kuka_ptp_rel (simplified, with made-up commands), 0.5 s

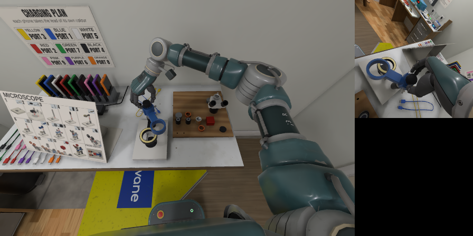R joints 83 19 -83 77 114 -73 -60, 522 82 207, 0 0 -100, -38 93 0, 38, tips 15 20 125, 24 73 125, 6 73 126, -10 40 66, -22 39 59. Torso joints 685. Base. Head -6 55. Camera 121 -15 638, 58 -6 -81, -10 -99 -1

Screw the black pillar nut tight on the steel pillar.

PTP_REL {A1 0.87, A2 -9.71, A3 -0.36, A4 -15.34, A5 4.13, A6 -18.84, A7 -28.59}
GRIP(38.5)
SET_torso({t1 1.6})
